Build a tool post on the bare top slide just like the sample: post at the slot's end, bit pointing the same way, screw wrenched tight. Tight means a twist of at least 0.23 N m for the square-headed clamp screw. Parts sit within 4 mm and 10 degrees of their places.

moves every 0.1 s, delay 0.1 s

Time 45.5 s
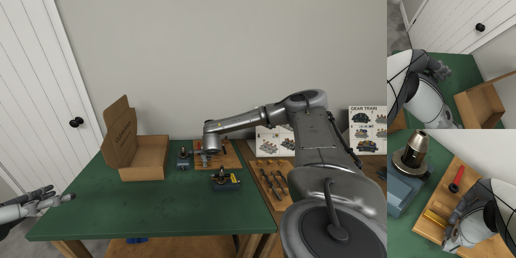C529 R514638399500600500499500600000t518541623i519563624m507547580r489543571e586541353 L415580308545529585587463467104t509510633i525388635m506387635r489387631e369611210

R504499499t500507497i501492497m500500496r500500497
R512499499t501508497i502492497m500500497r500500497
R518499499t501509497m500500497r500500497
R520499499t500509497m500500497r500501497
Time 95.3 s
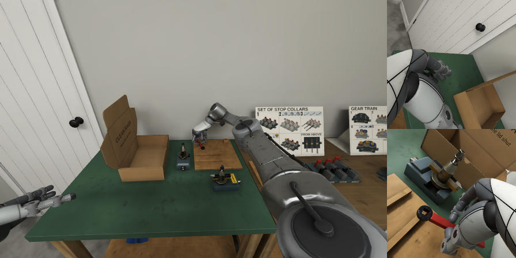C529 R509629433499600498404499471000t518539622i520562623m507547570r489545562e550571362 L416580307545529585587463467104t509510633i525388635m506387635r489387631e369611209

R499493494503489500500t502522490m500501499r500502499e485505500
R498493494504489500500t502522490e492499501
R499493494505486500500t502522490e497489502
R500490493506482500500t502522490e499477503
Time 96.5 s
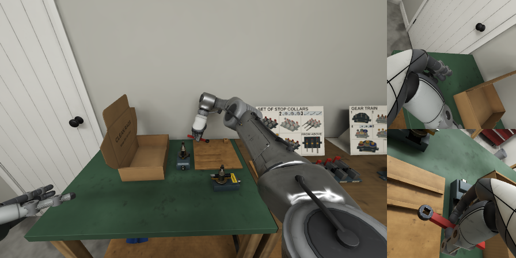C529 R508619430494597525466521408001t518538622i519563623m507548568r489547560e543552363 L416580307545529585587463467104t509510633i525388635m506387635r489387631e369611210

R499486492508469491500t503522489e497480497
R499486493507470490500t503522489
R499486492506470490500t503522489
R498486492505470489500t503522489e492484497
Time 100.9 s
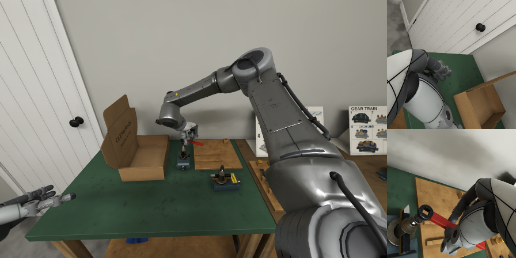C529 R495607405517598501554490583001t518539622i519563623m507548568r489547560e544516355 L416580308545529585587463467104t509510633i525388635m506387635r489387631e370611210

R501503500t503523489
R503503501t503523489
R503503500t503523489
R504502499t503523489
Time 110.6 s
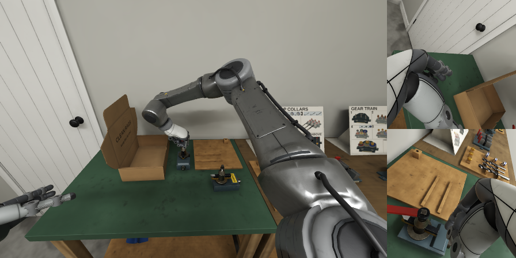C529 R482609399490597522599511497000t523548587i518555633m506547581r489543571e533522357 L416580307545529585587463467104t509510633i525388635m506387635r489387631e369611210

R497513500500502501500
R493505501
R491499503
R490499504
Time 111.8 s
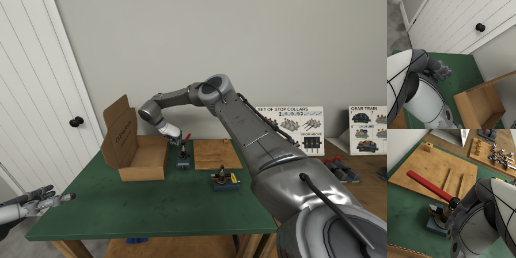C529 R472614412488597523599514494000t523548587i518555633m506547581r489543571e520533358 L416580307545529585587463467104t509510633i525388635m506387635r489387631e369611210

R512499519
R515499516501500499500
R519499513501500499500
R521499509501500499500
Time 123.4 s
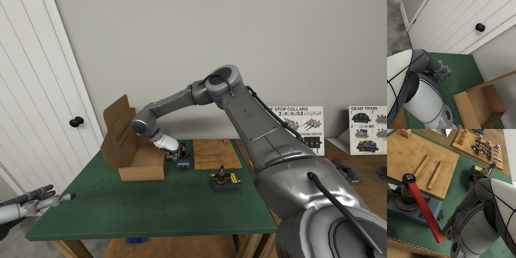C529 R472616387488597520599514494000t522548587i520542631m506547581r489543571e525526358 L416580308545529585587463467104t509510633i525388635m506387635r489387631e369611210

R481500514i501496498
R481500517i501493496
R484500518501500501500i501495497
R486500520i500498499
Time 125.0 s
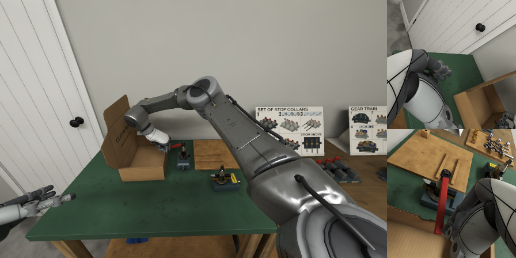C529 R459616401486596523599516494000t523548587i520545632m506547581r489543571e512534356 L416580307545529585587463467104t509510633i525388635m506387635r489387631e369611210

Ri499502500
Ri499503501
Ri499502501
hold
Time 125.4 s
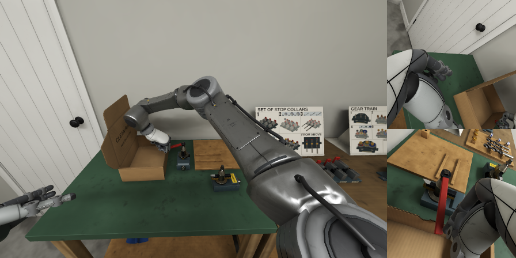C529 R459616401486596523599516494000t523548587i519547632m506547581r489543571e512534356 L416580307545529585587463467104t509510633i525388635m506387635r489387631e369611210

R499500507i500499500
R497500516
R497500515i500499499
R499501509
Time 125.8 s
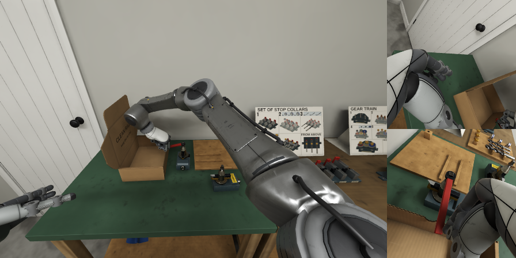C529 R458616405486597522599515494000t523548587i520546632m506547581r489543571e510535356 L416580308545529585587463467104t509510633i525388635m506387635r489387631e369611210

R501501503
hold
Ri499501501
hold
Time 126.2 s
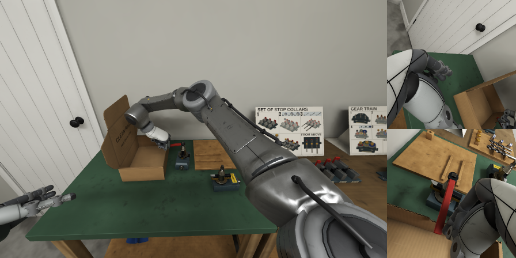C529 R458616406486596522599516495000t523548587i520544631m506547581r489543571e509536355 L416580308545529585587463467104t509510633i525388635m506387635r489387631e369611210

Ri499500500
hold
Ri500501500
R501499499
R502496495
R502490492
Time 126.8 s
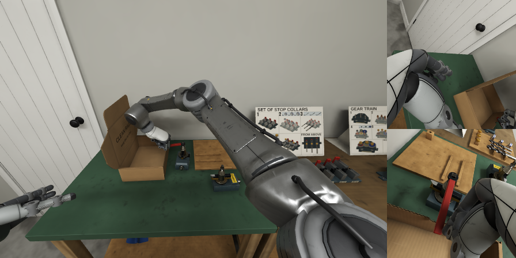C529 R458616406486596523599516495000t523548587i520543630m506547581r489543571e509536355 L416580308545529585587463467104t509510633i525388635m506387635r489387631e369611210

R502482493i499503502
R502478497i499506503
R501485498i499506503
hold
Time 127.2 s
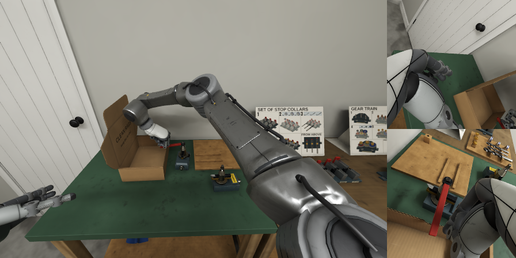C529 R458610403486596523599516495000t523548587i519548633m506547581r489543571e511531355 L416580307545529585587463467104t509510633i525388635m506387635r489387631e369611210

hold
R501500500
Ri500501500
Rt499500508i498509502
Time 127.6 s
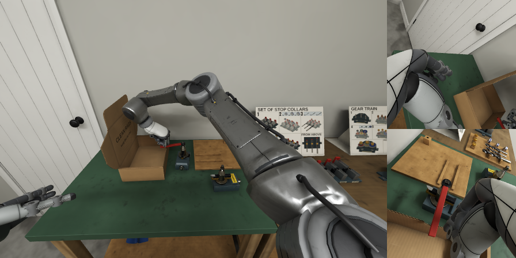C529 R458609403486596522599516494000t523548587i519552635m506547581r489543571e511531355 L416580307545529585587463467104t509510633i525388635m506387635r489387631e370611210

Rt496492531i497529505
Rt490467546i496549503
Rt488448535i499549498
Rt491454514i500533495
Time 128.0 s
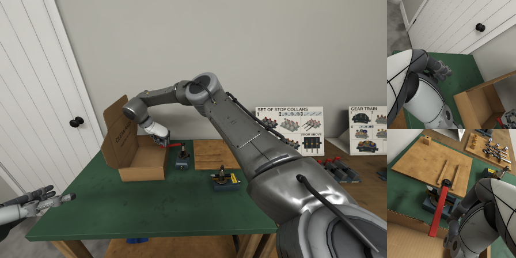C529 R458609403486596523599516494009t518538620i516579639m506547581r489543571e511531355 L416580307545529585587463467104t509510633i525388635m506387635r489387631e369611210

Rt496473500i501517496
hold
hold
R503499500501495499500t500502500i500498500
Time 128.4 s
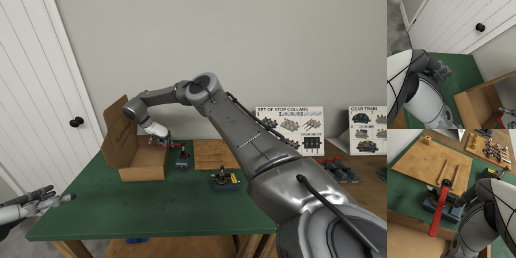C529 R458609403486596522599516494072t509491633i516611635m506547581r489543571e511531355 L416580307545529585587463467104t509510633i525388635m506387635r489387631e369611210

R505498501502490499500t501506501i500494501
R507497501503485498500t502509500i500492500
R509496501504481497500t502510500i500493499
R511497502506476496500t502510500
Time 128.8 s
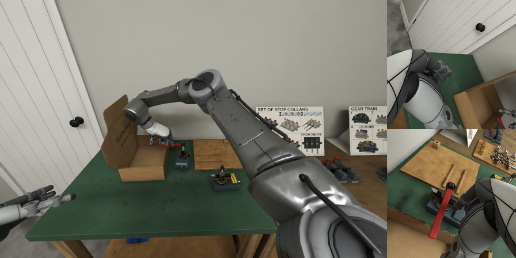C529 R460609404485596523599514508062t510497634i516603637m506547581r489543571e514528355 L416580307545529585587463467104t509510633i525388635m506387635r489387631e370611210

R512497503509473495500t502510497i500494499
R513497503510472493500t502510493i499492496e514481497
R512497502510472492500t503510491i500490493
R512498503509472491500t502509491i500491490
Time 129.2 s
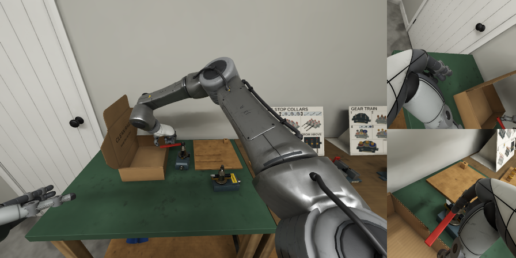C529 R464608406482594528589503545043t512511631i516593634m506547581r489543571e522520354 L416580307545529585587463467104t509510633i525388635m506387635r489387631e369611210

R513498503508472491500t502510495i500491492
R513498504505471491500t502508498i501491496
R513499504502471490500i501491499
R513499505498470491500t501503500i501495500
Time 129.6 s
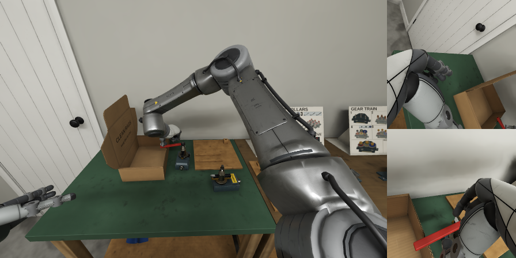C529 R469607408482593531561486578024t515523622i517580624m506547581r489543571e530514354 L416580308545529585587463467104t509510633i525388635m506387635r489387631e370611210

R512499505495470493500t500503500i500495500e541503503
R512498506494472495500t500503500i500496500e544507503
R512499506493474496500t500498499i501495499
R510499505493477498500t500506498i502489496m500500497r500500498
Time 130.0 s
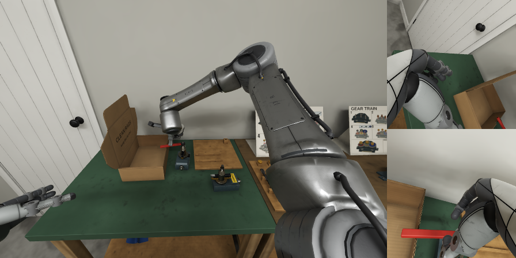C529 R473607410483597518521486597017t516527622i517573624m506547580r489543571e546513354 L416580307545529585587463467104t509510633i525388635m506387635r489387631e369611210

R508498504494480500500t500501500i500499500m501500500r501500500
R506497502496485501500t500507499i500496499m500500499r500500499
R504498501498490501500t500500501i499505502m500500502r500500501
hold
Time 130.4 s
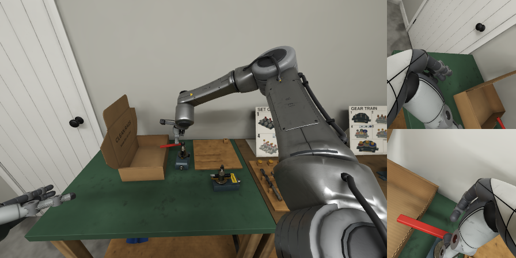C529 R477607411482598505491494599012t516530622i518568623m507547579r489543570e558515354 L416580308545529585587463467104t509510633i525388635m506387635r489387631e369611210

R501499500
hold
hold
R501506500496502500500
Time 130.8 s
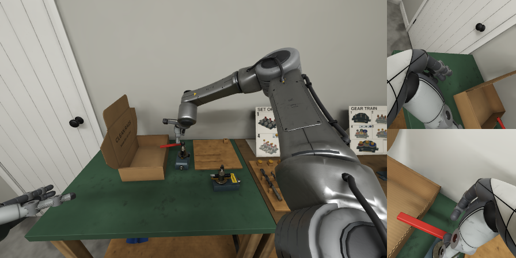C529 R477607412482598503488494599013t516530622i518571624m507547580r489543571e560516354 L416580308545529585587463467104t509510633i525388635m506387635r489387631e369611210

R501513501493505500500
R501515501492505499500
R501514501493504499500
R501511500
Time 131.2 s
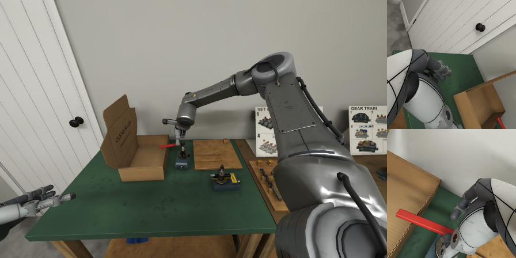C529 R477612412482598496493502600013t516530622i518572624m507547580r489543571e557519355 L416580308545529585587463467104t509510633i525388635m506387635r489387631e369611210

R501510499499501500500
R501505498
hold
hold
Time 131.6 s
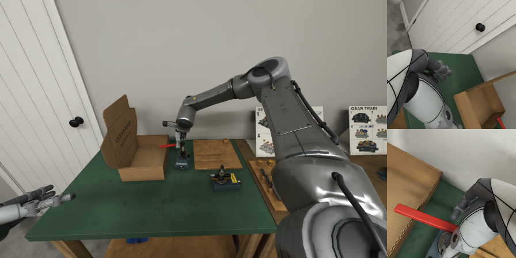C529 R478616412483598493495506600013t516530622i518572624m507547580r489543571e556521357 L416580307545529585587463467104t509510633i525388635m506387635r489387631e369611210

hold
Rt500504500i500496500
Rt501505500i501495500
Rt501505500i501495500
Rt501505500i501495500
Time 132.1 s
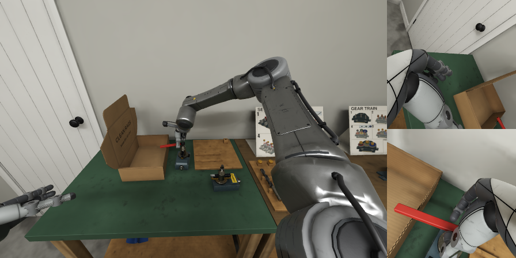C529 R478616412483598493495506600008t517533622i518568624m507547580r489543571e556521357 L416580308545529585587463467104t509510633i525388635m506387635r489387631e369611210

Rt501505500i500495500
Rt500500499i500495500
Rt500499500i500495500
Rt501506498i501495497m500500499
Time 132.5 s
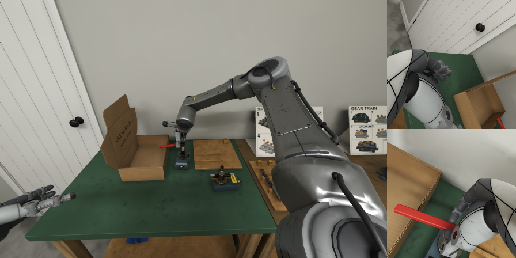C529 R478616412483598493495506600004t517535622i519563625m507547580r489543571e556521357 L416580308545529585587463467104t509510633i525388635m506387635r489387631e369611210

Rt502517495i503487493m500500497r500501497
Rt503525490i504481487m500500496r500500497
R500496499t503525489i504479487r500500497
R500492500t503524489m500500497r500500497
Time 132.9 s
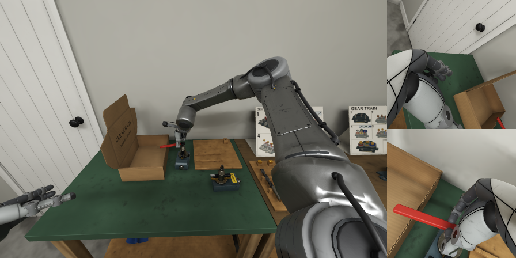C529 R478616412483598493495506600000t518538622i520562623m507547577r489544568e556521357 L416580308545529585587463467104t509510633i525388635m506387635r489387631e369611210

R500487499t502524490m500500497r500500497
R500484499t503524490m500500497r500500497
R500480499500501500500t503524490m500500497r500501497e500492497
R501474499t503524489m500500497r500501497e501490496
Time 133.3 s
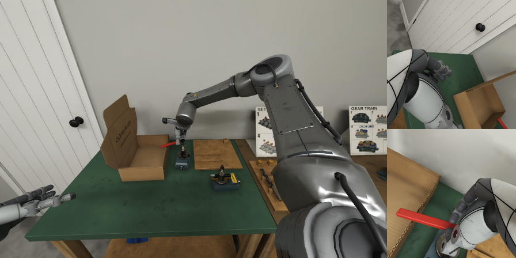C529 R478611412483598493495506600000t518538622i519562623m507547573r489544565e557520356 L416580307545529585587463467104t509510633i525388635m506387635r489387631e369611210

R504472500502504500500t503524489m500500497r500501497
R509476502504510499500t503524489m500500497r500501498
R515483505507516498500t503524489m500501498r500501498
R520490507511521498500t503524489m500501498r500502499e494495499
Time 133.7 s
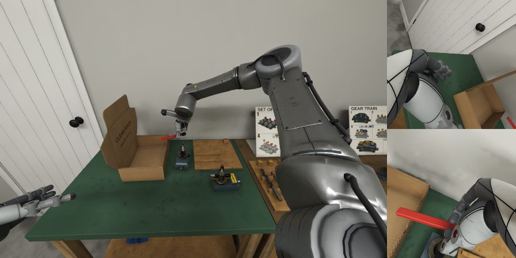C529 R480602413483599499505502600000t518538622i519562623m507547569r489545561e559514353 L416580308545529585587463467104t509510633i525388635m506387635r489387631e369611210

R525495510514525499500t503524489i505478486m500501499e493499501
R529500512515527501500t503524489
R531506513514529503500t503524489
R531512514512531505500t502524490
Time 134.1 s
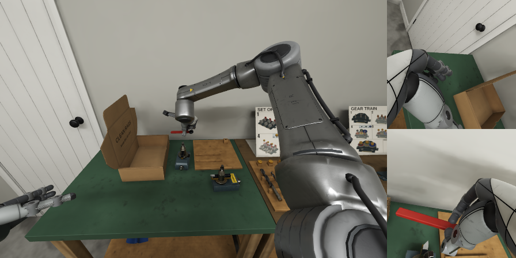C529 R491600419486596523540484590001t518538622i519562623m507548568r489547560e557512353 L416580308545529585587463467104t509510633i525388635m506387635r489387631e369611210

R531518515507531506500t502524490
R530524515501532507500t502524489
R527529514496532508500t502524489
R523531512493531507500t502524489
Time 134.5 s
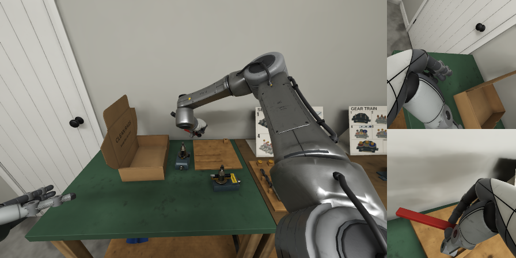C529 R504609427490593535577485561001t518538622i519562623m507548568r489547560e553518356 L416580308545529585587463467104t509510633i525388635m506387635r489387631e369611210

R518533509492530506500t502524489
R513534507492529505500t502524489
R509532505494527504500t502524490
R506528502497523503500t502524490
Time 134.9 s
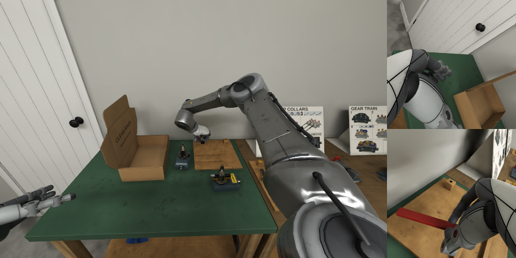C529 R511624431496596526597498523001t518538622i519562623m507548568r489547560e546532361 L416580307545529585587463467104t509510633i525388635m506387635r489387631e369611210

R504524500500516501500t502524489
R502522499501510501500t502524489
R501516499t502524489
R501507499501501500500t502524489
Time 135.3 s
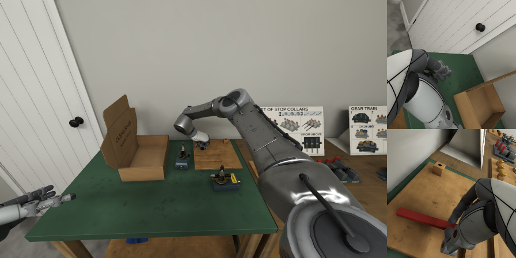C529 R513635431500597525600500501001t518538622i519562623m507548568r489547560e539544363 L416580307545529585587463467104t509510633i525388635m506387635r489387631e369611210

Rt502524489
R500498498t502524489
Rt502524489
Rt502524489
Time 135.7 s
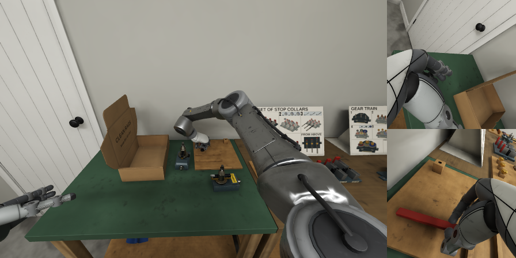C529 R513636431500597526600500501001t518538622i519562623m507548568r489547560e538546363 L416580307545529585587463467104t509510633i525388635m506387635r489387631e369611210

R500499499501501500500t502524489
R501501499504502500500t502524489
R501504498508503501500t502524489
R501506498510504501500t502524489
R501506498509504501500t502524489e492502500
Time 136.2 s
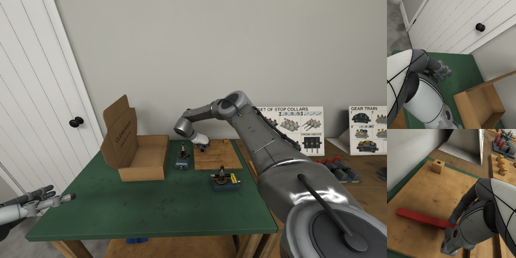C529 R513637432500595532600501499001t518538622i519562623m507548568r489547560e538546363 L416580307545529585587463467104t509510633i525388635m506387635r489387631e369611210

R500506498506503500500t502524489e493504499
R500504498503502500500t502524490e494506500
R501502499t502524490
R501500499t502524489
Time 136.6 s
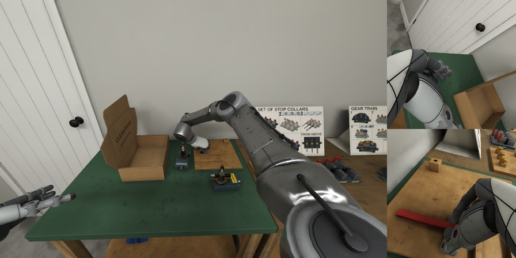C529 R513640432501592540600502494001t518538622i519562623m507548568r489547560e537547363 L416580307545529585587463467104t509510633i525388635m506387635r489387631e369611210

Rt502524489
Rt502524489
Rt501518493i503483491
Rt500506498i501494497
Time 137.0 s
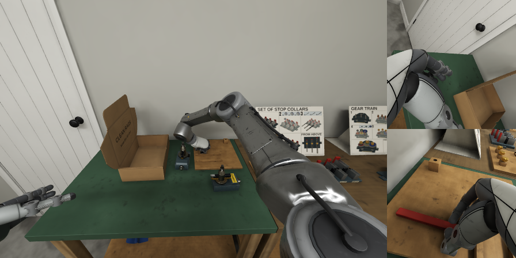C529 R513640432501592540600502494001t518538622i519562623m507548568r489547560e536547363 L416580307545529585587463467104t509510633i525388635m506387635r489387631e369611210

Rt500499500i499500500
hold
Rt500499500i499501500
hold
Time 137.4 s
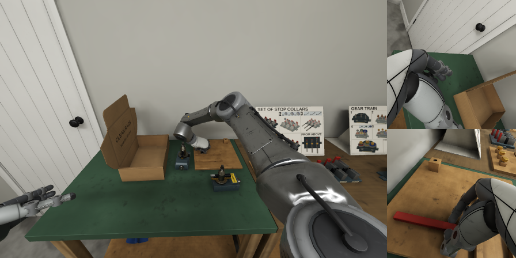C529 R513640432501592540600502494003t517536622i520563624m507548568r489547560e536547363 L416580307545529585587463467104t509510633i525388635m506387635r489387631e369611210

Rt500498500i499503500
Rt499494500i498509500m500499504r500499503
Rt498489499i497513499m500499507r500497507
Rt497485499i497517499m500498508r500497507
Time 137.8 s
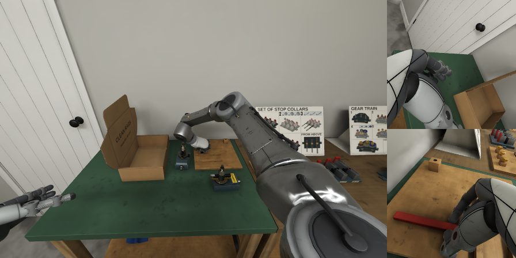C529 R513640432501592540600502494007t517534622i519566623m507548569r489547561e536547363 L416580307545529585587463467104t509510633i525388635m506387635r489387631e369611210

Rt497482499i497518499m500500507r500498506
Rt497488503i497518501m500500505r500499504
Rt498491505i498516503r500500503
hold
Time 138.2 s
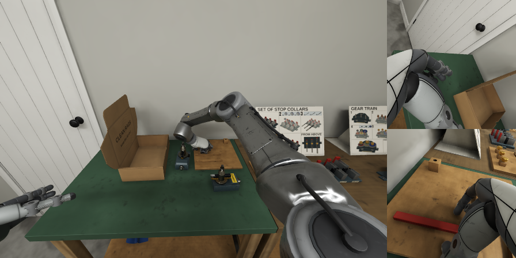C529 R513640432501592540600502494034t514517621i516586622m507547579r489543570e537547363 L416580307545529585587463467104t509510633i525388635m506387635r489387631e369611210

Rt499494503i500505503
Rt499493502i500501502
Ri500499502
Ri500497502m500500501
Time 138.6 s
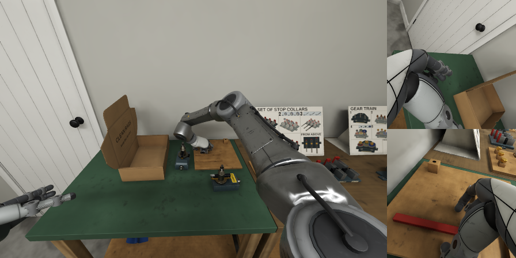C529 R513639432501591540600502494037t514517625i515594626m507547580r489544571e537546364 L416580308545529585587463467104t509510633i525388635m506387635r489387631e369611211

R500504500i501496502
Rt499493501i501494502
R499502500t499493501i501493501
R499494500t499499501i501493501
R499483499t500505500i501489499m500500498r500500499
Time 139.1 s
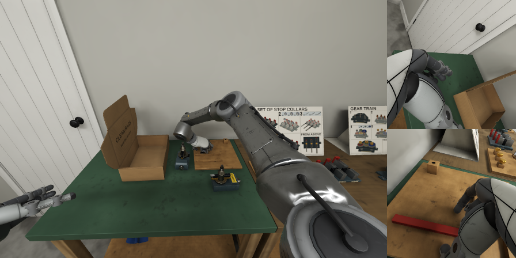C529 R513639432502592540600501493039t513514626i515592627m507547580r489544571e536546364 L415580308545529585587463467104t509510633i525388635m506387635r489387631e369611211

R501471495500499502500t501512499i502489498m500500496r500500497
R503464489t501514498i502488497r500500497
R505462484499500503500t500497500i500504500m500500502r500500502
R505461481497500503500t499494499i499505498r500500503
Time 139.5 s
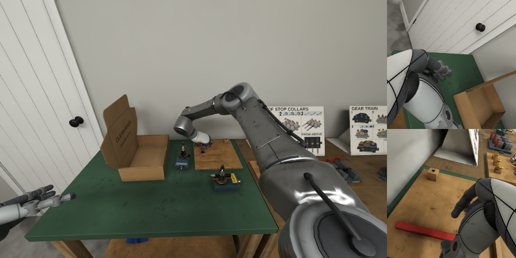C529 R513629430499592540600503495022t515523625i518577626m507547577r489544569e542538362 L416580307545529585587463467104t509510633i525388635m506387635r489387631e369611210

R504462482497499503500t499493500i499508501
R503463483497499503500i499504501
R503470485498500503500t500499500
R503478489498500502500
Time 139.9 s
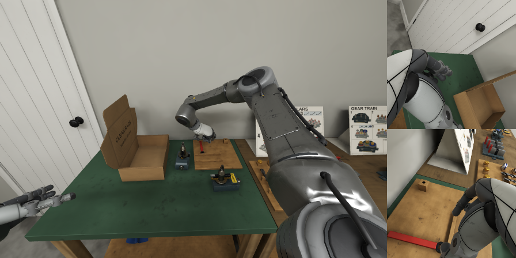C529 R515614423494593537600508496033t514517625i516585626m507547580r489544571e552526359 L416580307545529585587463467104t509510633i525388635m506387635r489387631e369611210

R502488494
hold
hold
hold
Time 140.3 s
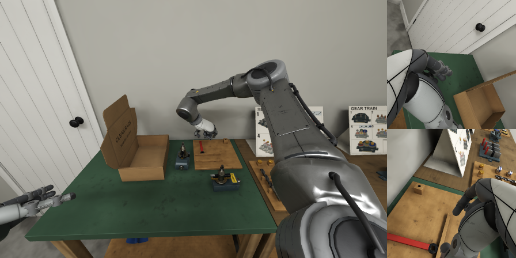C529 R515608420493593535599509496034t514516625i516585627m507547580r489544571e555523357 L416580308545529585587463467104t509510633i525388635m506387635r489387631e369611210

hold
hold
hold
hold
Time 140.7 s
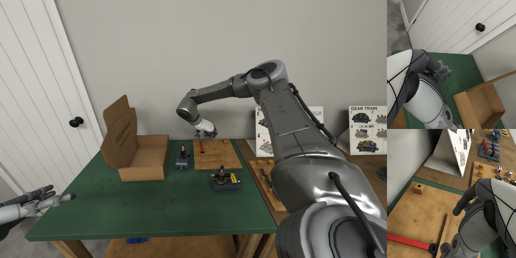C529 R516608420493593535599509496034t514516625i516585627m507547580r489544571e555523357 L416580308545529585587463467104t509510633i525388635m506387635r489387631e369611210

hold
hold
hold
hold
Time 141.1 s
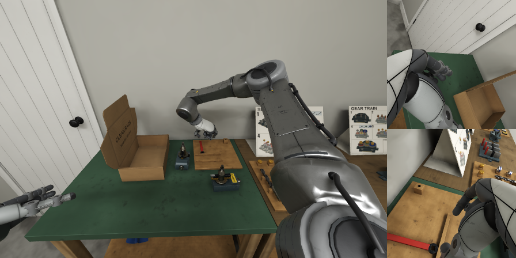C529 R516608420493593535599509496034t514516625i516585627m507547580r489544571e555523357 L416580308545529585587463467104t509510633i525388635m506387635r489387631e369611210

done
